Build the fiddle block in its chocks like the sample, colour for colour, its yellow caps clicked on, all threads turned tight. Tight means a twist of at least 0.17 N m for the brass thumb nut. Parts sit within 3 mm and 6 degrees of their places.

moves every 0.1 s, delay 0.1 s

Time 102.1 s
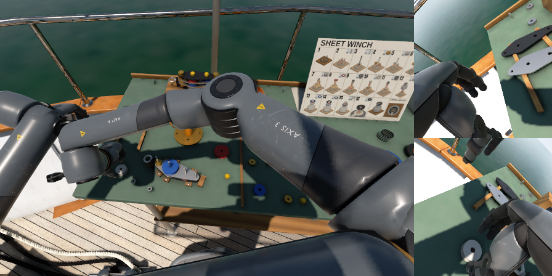C554 R423639324500600500484500599047t517514624i526578625m506578625r487540566e509558310 L394621348499600500517500402068t517496624i527411625m506411625r487460567e387596238 E490554

R499514503e502516497
R500514502e502515497
R500512501e501511497
R500508500e500511497
R500504499
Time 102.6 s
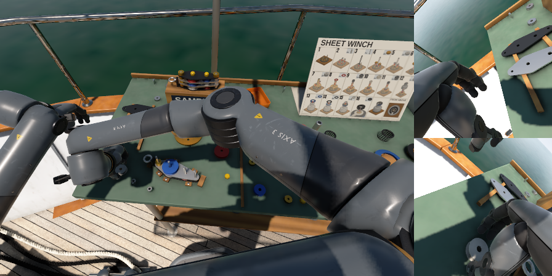C554 R423646325500600500484500599047t517514624i526578625m506578625r487540566e509564308 L394621348499600500517500402068t517496624i527411625m506411625r487460567e387596238 E490554

hold
R500500500
hold
Rt500503500i500497500m500497500
Rt500505500i500495500m500495500
Ri500495500m500495500
Rt500504500i500495500m500495500
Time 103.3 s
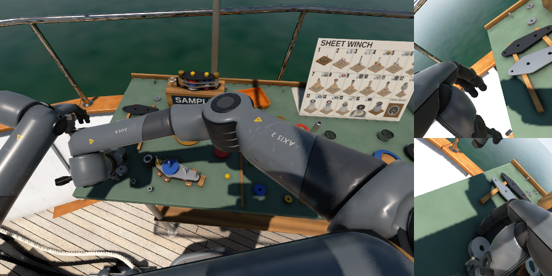C554 R423647325500600500484500599042t517517624i526576625m506576625r487540566e510566308 L394621348499600500517500402068t517496624i527411625m506411625r487460567e387596238 E490554

Rt500504500i500495500m500495500
Rt500504500i500495500m500495500
Rt500501500i500495500m500499500
Rt499499500i500495500
Rt500504499i500499499m500498499
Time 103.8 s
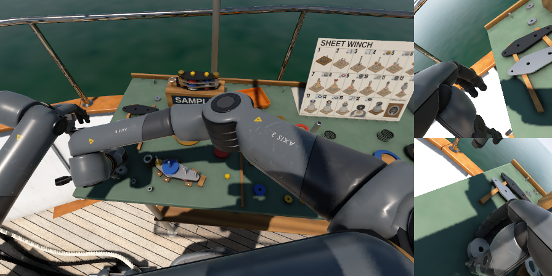C554 R423647325500600500484500599032t517520624i525568625m506570625r487540566e509566308 L394621348499600500517500402068t517496624i527411625m506411625r487460567e387596238 E490554

Rt501512498i500497499m500495498r500500498
R500499500t501513498m500494499r500500497
R500492500t501513498i500495499m500494499r500500497
R501483500i500494499m500493498r500500497
R507472499500501500500t501513497i499492498m500491497r500500497
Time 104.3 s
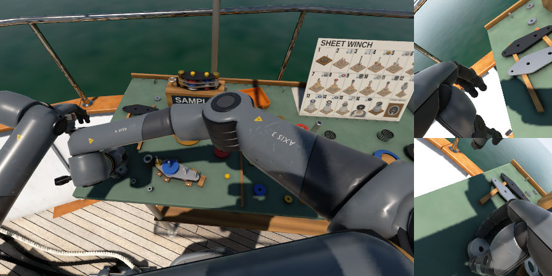C554 R423646325500600500484500599030t517522624i525568625m506570625r487540564e510565308 L394621348499600500517500402068t517496624i527411625m506411625r487460567e387596238 E490554

R516465499500504500500t501514497r500500497
R530467498500508500500t501515496r500500497
R542472497500511499500t501517496i499492498m500491497
R547475496499512499500t502519495i499491498m500490497r500501498e532488517
R549478496499513499500t501512497i500494499m500494498r500501498
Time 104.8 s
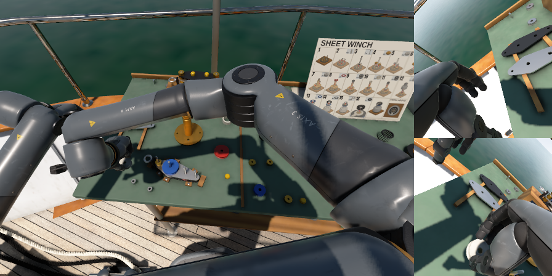C554 R437629324500600501496499600011t518534621i525561623m506562622r487540559e523554318 L394621348499600500517500402068t517496624i527411625m506411625r487460567e387596238 E490554

R551487496500514499500t500506499i500496500m500496500
R543495497500511499500t498491504i500502502m500501503r500499509
R523500498500506499500t498492504i500501502m500501503
Rt499496503i500499501m500498502
Rt500502501i500496500m500496500
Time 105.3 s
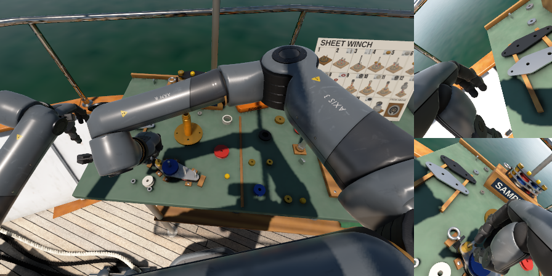C554 R455624323500600500513500599008t517535622i525559624m506560624r487540565e534552322 L394621348499600500517500402068t517496624i527411625m506411625r487460567e387596238 E490554

R499500500500500500500t500504501i500496500m500495500
Rt500504500i500496500m500495500
Rt500501500i500499500m500501500
R501499499500502500500t500492500i501509500m500510500
R500497497500505500500t500488500i501514500m500514500
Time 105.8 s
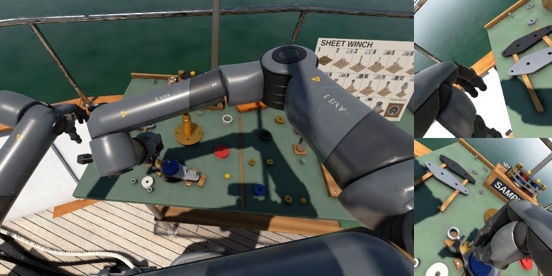C554 R455624323500600501514499599000t517538624i524554624m506554625r487540567e534552322 L394621348499600500517500402068t517496624i527411625m506411625r487460567e387596238 E490554

R498497494500510500500
R497497493500514500500e485500496
R497499492500516500500e482497495
R497500491500516500500e480493494
R498501490500517499500e479492493
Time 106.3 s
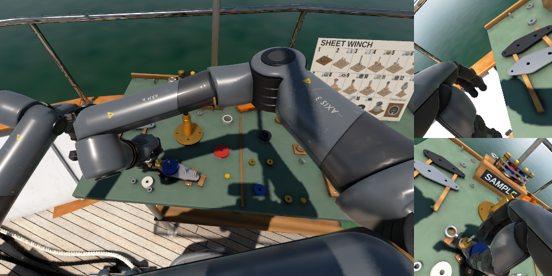C554 R455622320500600501533499594024t517527623i525567624m506568625r487540567e528552320 L394621348499600500517500402068t517496624i527411625m506411625r487460567e387596238 E490554

R498501491500518499500e481493493
R497502491500517500500e481495492
R498503491500517500500e483496492
R498503492500517500500e484496492
R498504491499517500500e485497492
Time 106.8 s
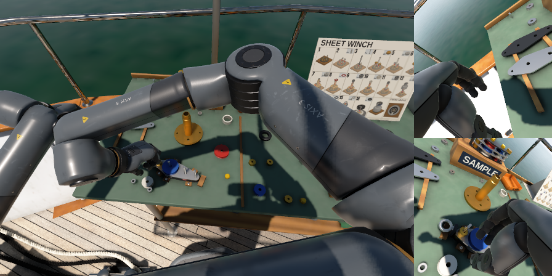C554 R453624315500600501561499579025t517526623i525568624m506568625r487540567e518549316 L394621348499600500517500402068t517496624i527411625m506411625r487460567e387596238 E490554

R497507491499517500500e484499491
R497511491500518500500e484500490
R497516491500518500500
R497519491500517500500
R498521492500516500500
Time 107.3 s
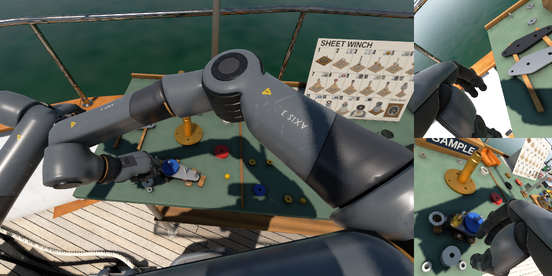C554 R452629310500600500583499555025t517526623i525568624m506568625r487540567e509550311 L394621348499600500517500402068t517496624i527411625m506411625r487460567e388596238 E490554

R499521493500515500500
R499520494500511500500
R499518496500507501500
R499512498
R500505499500501500500
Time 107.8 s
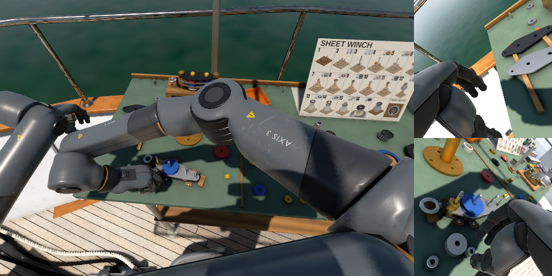C554 R451640307500600500594500534025t517526623i525568624m506568625r487540567e505559307 L394621348499600500517500402068t517496624i527411625m506411625r487460567e388596238 E490554

hold
hold
R502504502
R504509503
R504512503
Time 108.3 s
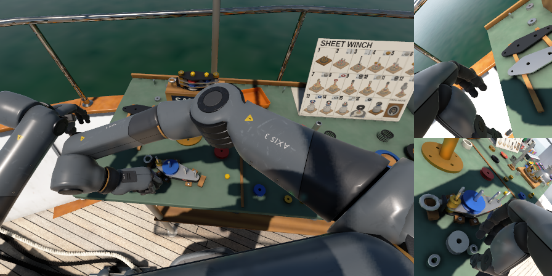C554 R451642307500600500594499533025t517526623i525568624m506568625r487540567e505560306 L394621348499600500517500402068t517496624i527411625m506411625r487460567e388596238 E490554

R502512501
R500510500
R500507500
R500504500
hold
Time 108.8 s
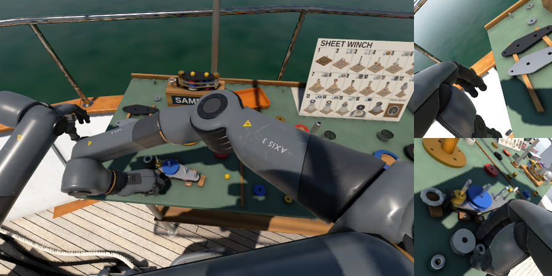C554 R452648308501600500594499533025t517526623i525568624m506568625r487540567e505563305 L394621348499600500517500402068t517496624i527411625m506411625r487460567e388596238 E490554

hold
hold
Rt500505500i500496500m500495500
hold
Rt500505500i500495500m500495500
Rt500504500i500495500m500495500
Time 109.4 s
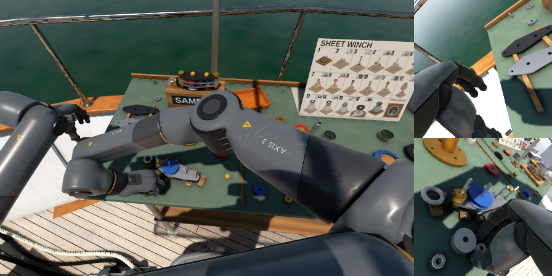C554 R452648308500600500594499533018t517530624i525565625m506564625r487540567e505563305 L394621348499600500517500402068t517496624i527411625m506411625r487460567e388596238 E490554

Rt500504500i500495500m500495500
Rt500504500i500495500m500495500
Rt500499500i500495500m500499500
Rt500502499i500499499m500498499
Rt501509498i500498499m500496498r500500499
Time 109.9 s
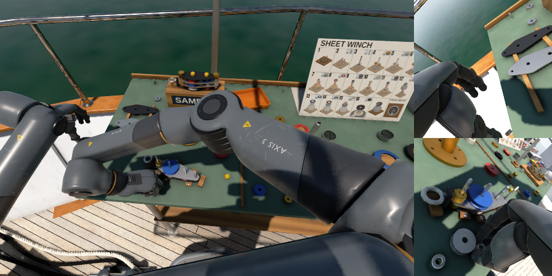C554 R452648308500600500594499533010t517532624i524558625m506559625r487540567e505563305 L394621348499600500517500402068t517496624i527411625m506411625r487460567e387596238 E490554

Rt502516495i500495498m500493497r500500497
R500496500t501514496
R500488499i499494498r500500497
R503476500500499500500i499493498m500492497r500500497
R507465502500496500500r500500497
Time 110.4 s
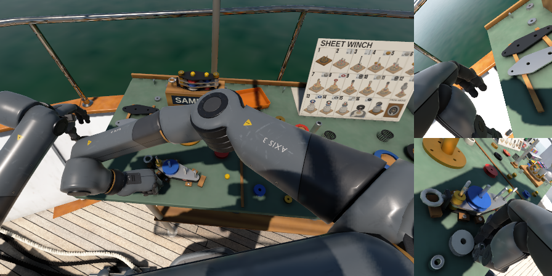C554 R452645307500600500594499533007t517535623i525558624m506559625r487540564e505562306 L394621348499600500517500402068t517496624i527411625m506411625r487460567e388596237 E490554

R514462503500492500500t501513496r500500497
R521467505500486500500t501514495m500492496r500500497e522462519
R527474506499483500500t501516494i499492497m500491495e524463518
R528480506499482499500t501517494r500501498
R528486506500482499500
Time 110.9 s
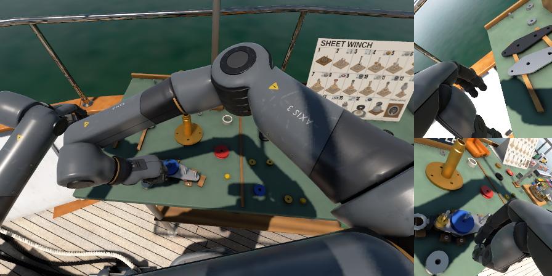C554 R460628309499600500586500551006t517535623i524558625m506558625r487540559e515546315 L394621348499600500517500402068t517496624i527411625m506411625r487460567e387596238 E490554

R528491506500482500500r500501499
R528496506500482500500t502517494r500501499
R528497506500482499500
R528497506500482499500
R528497506500483500500
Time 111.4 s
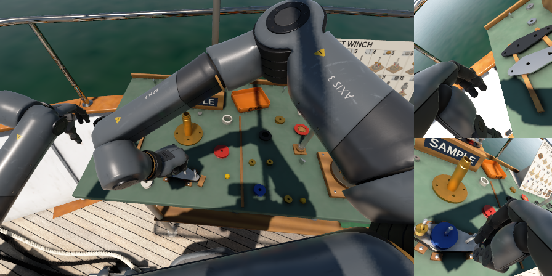C554 R475623312500600500564500577006t517535623i524557624m506558624r487542557e530535321 L394621348499600500517500402068t517496624i527411625m506411625r487460567e387596238 E490554

R527497506500483500500
R525496506500484499500
R520501504500487499500
R512509502500493500500
R505512501500497500500
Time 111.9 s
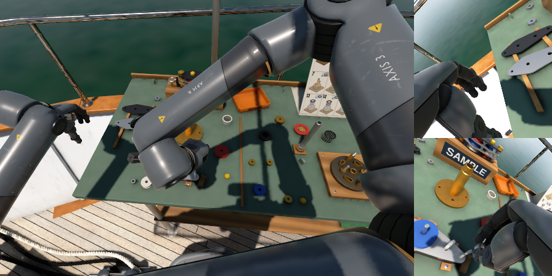C554 R489622315500600500539500592006t517535623i524557624m506558624r487542557e545527322 L394621348499600500517500402068t517496624i527411625m506411625r487460567e387596238 E490554

hold
R500502500
hold
hold
hold
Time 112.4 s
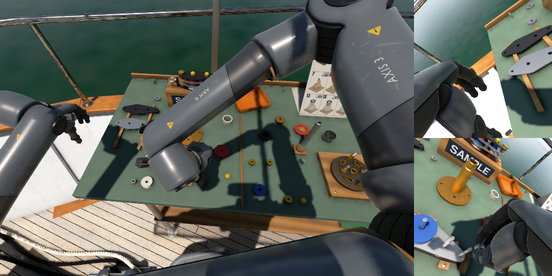C554 R490626316500600500536500593006t517535623i524557624m506558624r487542557e546528322 L394621348499600500517500402068t517496624i527411625m506411625r487460567e387596238 E490554

R496506502
R493512504
R496512503
R500508502
R502505501
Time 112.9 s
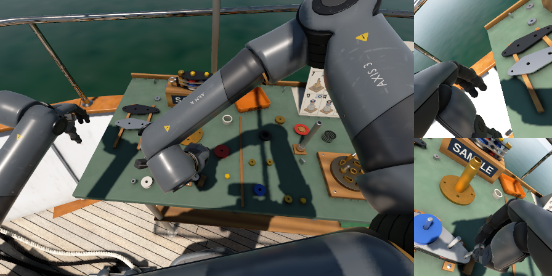C554 R489629317500600500536500593006t517535623i524557624m506558624r487542557e544531322 L394621348499600500517500402068t517496624i527411625m506411625r487460567e388596238 E490554

R501505500500499500500
hold
hold
hold
hold
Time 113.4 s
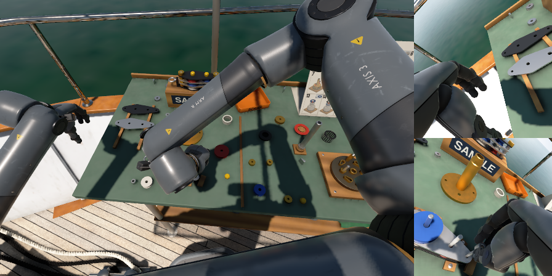C554 R489631317500600500536500593006t517535623i524557624m506558624r487542557e544532323 L394621348499600500517500402068t517496624i527411625m506411625r487460567e387596238 E490554

R500506500
R500513500
R500519500
R500521500
R500517500
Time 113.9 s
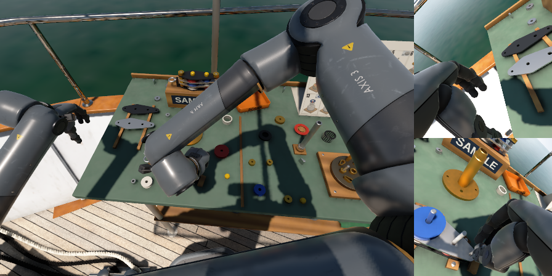C554 R489636317500600500536500593006t517535623i524557624m506558624r487542557e542535323 L394621348499600500517500402068t517496624i527411625m506411625r487460567e387596238 E490554

R500512500
R500506500
hold
hold
Rt501513496i500494498m500493497r500501499 L507503507500502500500
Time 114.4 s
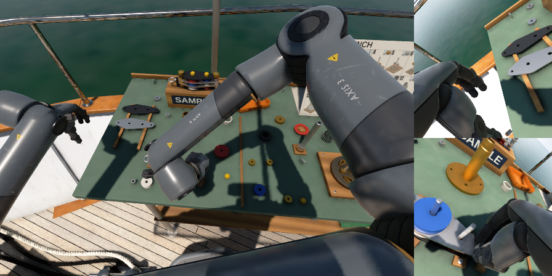C554 R489642317500600500536500593006t517535623i524557624m506558624r487542557e540539323 L394621348499600500517500402068t517496624i527411625m506411625r487460567e387596238 E490554

Rt500504499i500498499m500498499r500501500 L516506516500504500500
Rt500499500i500501500m500501500r500499500 L525510526500507500500
Rt500499500i500501500m500501500r500499501 L532513534500509500500
Rt500499500i500502500m500502500 L536515538500510500500
R500499500t500498500i500502500m500502500 L536516538500510500500
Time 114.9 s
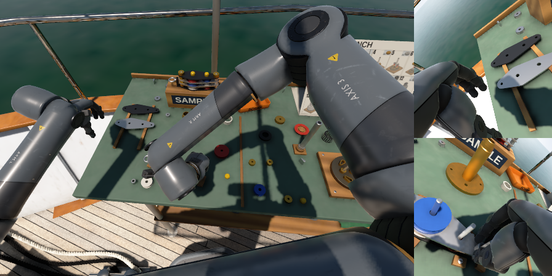C554 R489642317500600500536500593010t517533624i525559625m506560625r487542557e540539323 L404625358500600500508500400068t517496624i527411625m506411625r487460567e391597248 E490554

R500490500t500495500i501507500m500506500r500500501 L535518536501509500500
R500479500t500489500i501512500m500511500r500499505 L531520532501508500500
R497467499500498500500t500485500i501515500m500515500r500498506 L521520521501506500500
R493461499500494500500t500487500i501512500m500512500r500499506 L511518511501503500500
R487470498500489500500r500500504 L503511503
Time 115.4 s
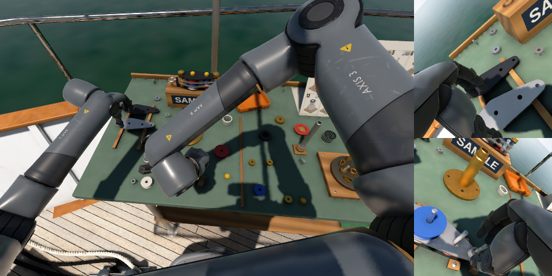C554 R488634317500600500535500594032t517523624i526571625m506572625r487540562e542533322 L421635375500600500492500400068t517496624i527411625m506411625r487460567e400597264 E490554

R482483498500485500500r500500503 L500504500
R480493498500483500500i500501500 L500501500500500500500
R480497499500482500500 L500500500
R480498499500482500500
R479499498500482500500
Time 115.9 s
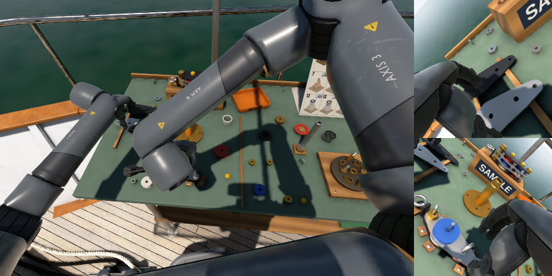C554 R479625316500600500508500600047t516515624i526578625m506578625r487540566e542526321 L422638377500600500491500400068t517496624i527411625m506411625r487460567e402598265 E490554

R479500497500482500500
R480500498500482500500
R480500499500482501500
R480500499500482501500
R480500498500482500500
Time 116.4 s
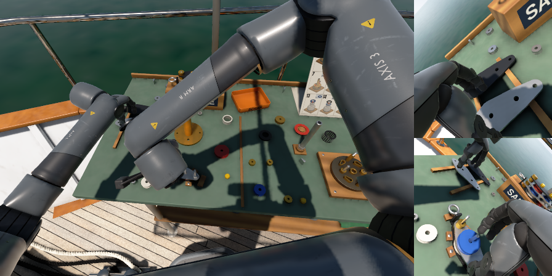C554 R468624315501600500475500597047t516515624i526578625m506578625r487540566e540524321 L422638377500600500491500400068t517496624i527411625m506411625r487460567e402598265 E490554

R480500498500483500500 L500500500
R480501498500483501500
R480503499500482501500
R480507499500482500500
R480512498500483500500
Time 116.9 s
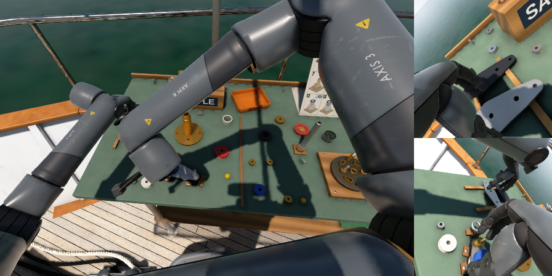C554 R457625315500600501444500583047t516515624i526578625m506578625r487540566e538525320 L422638377500600500491500400068t517496624i527411625m506411625r487460567e402598265 E490554

R482521498499484501500
R484528499499486501500
R490527499500491500500
R496521500
R500512500
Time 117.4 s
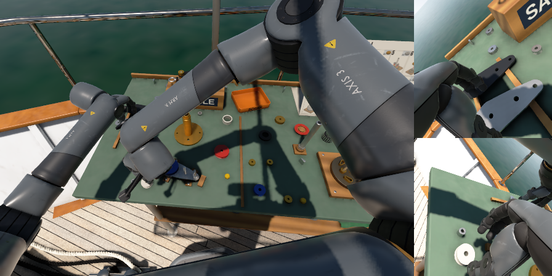C554 R448636314501600500425501566047t516515624i526578625m506578625r487540566e532532321 L422638377500600500491500400068t517496624i527411625m506411625r487460567e402598265 E490554

R501504499500500501500
R501500499
hold
hold
R499502500
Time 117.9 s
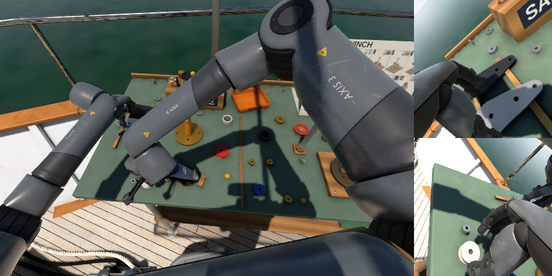C554 R448639314500600500424500565047t516515624i526578625m506578625r487540566e531535321 L422638377500600500491500400068t517496624i527411625m506411625r487460567e402598265 E490554

R499504499
R500505498
R500505498
R499506498
R499506499
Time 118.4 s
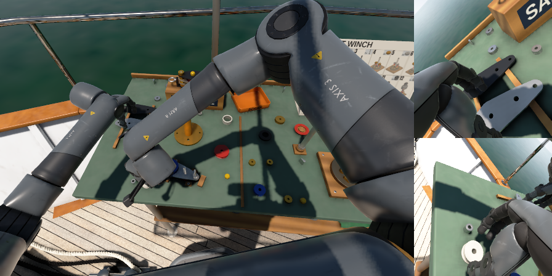C554 R448642313500600500424500565047t516515624i526578625m506578625r487540566e531536321 L422638377500600500491500400068t517496624i527411625m506411625r487460567e402598265 E490554

R500505499
R500505500
R500506500
R500506500
R500505500
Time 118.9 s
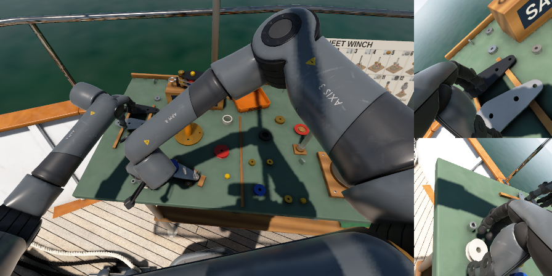C554 R448645313500600500424500565047t516515624i526578625m506578625r487540566e530539321 L422638377500600500491500400068t517496624i527411625m506411625r487460567e402598265 E490554

R500505499
R500505499
R500505500
hold
R500501500
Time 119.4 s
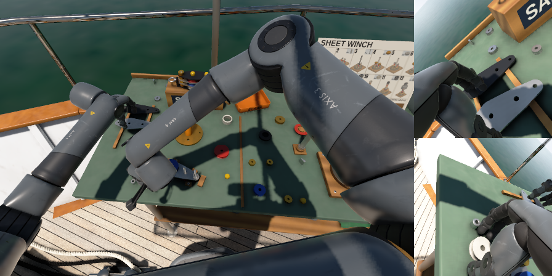C554 R448648313500600500424500565047t516515624i526578625m506578625r487540566e529541321 L422638377500600500491500400068t517496624i527411625m506411625r487460567e402598265 E490554

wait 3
R501500500
R501501501
hold
hold
R501500500
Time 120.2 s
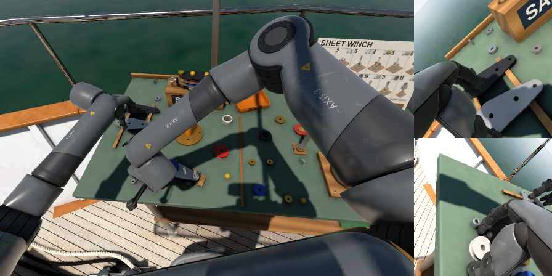C554 R448648313500600500424500565047t517515624i526578625m506578625r487540566e529541321 L422638377500600500491500400068t517496624i527411625m506411625r487460567e402598265 E490554

R500499500t500503500i500497500m500497500
R500499500t500506500i500495500m500495500
Rm500495500
R500499500t500505500i500495500m500495500
Rt500504500i500495500m500495500
Rt500504500i500495500m500495500
